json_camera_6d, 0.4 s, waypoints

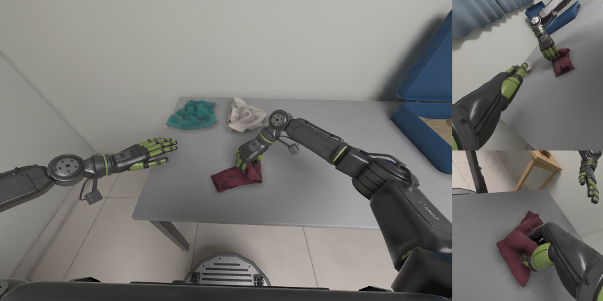R 93 71 654, 1 64 77, -91 32 -25, 18, tips 16 33 123, 21 66 125, 4 67 125, -12 65 122, -28 67 109. L -237 61 565, 33 39 86, -71 70 -4, 29, tips 55 -104 74, 27 -143 97, 4 -153 102, -18 -145 97, -40 -123 85. Base. Head 1 50. Camera 1331, 0 -64 -77
{"right": {"position": [0.093, 0.071, 0.654], "rotation": [0.410, 0.701, -0.584, -0.912, 0.323, -0.252], "gripper": 0.018, "thumb": [0.016, 0.033, 0.123], "index": [0.021, 0.066, 0.125], "middle": [0.004, 0.067, 0.125], "ring": [-0.012, 0.065, 0.122], "little": [-0.028, 0.067, 0.109]}, "left": {"position": [-0.237, 0.061, 0.565], "rotation": [0.617, 0.602, -0.507, -0.715, 0.698, -0.041], "gripper": 0.029, "thumb": [0.055, -0.104, 0.074], "index": [0.027, -0.143, 0.097], "middle": [0.004, -0.153, 0.102], "ring": [-0.018, -0.145, 0.097], "little": [-0.040, -0.123, 0.085]}, "base": [0.000, 0.000, 0.000], "head": [0.026, 0.872]}

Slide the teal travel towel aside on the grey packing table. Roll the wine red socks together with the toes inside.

{"right": {"position": [0.096, 0.070, 0.655], "rotation": [0.409, 0.698, -0.587, -0.912, 0.313, -0.264], "gripper": 0.000, "thumb": [0.016, 0.039, 0.122], "index": [0.021, 0.061, 0.124], "middle": [0.004, 0.064, 0.125], "ring": [-0.012, 0.062, 0.122], "little": [-0.027, 0.063, 0.109]}, "left": {"position": [-0.237, 0.061, 0.565], "rotation": [0.617, 0.602, -0.507, -0.715, 0.698, -0.041], "gripper": 0.029, "thumb": [0.056, -0.104, 0.074], "index": [0.026, -0.143, 0.097], "middle": [0.004, -0.153, 0.103], "ring": [-0.018, -0.145, 0.097], "little": [-0.040, -0.123, 0.085]}, "base": [0.000, 0.000, 0.000], "head": [0.026, 0.873]}
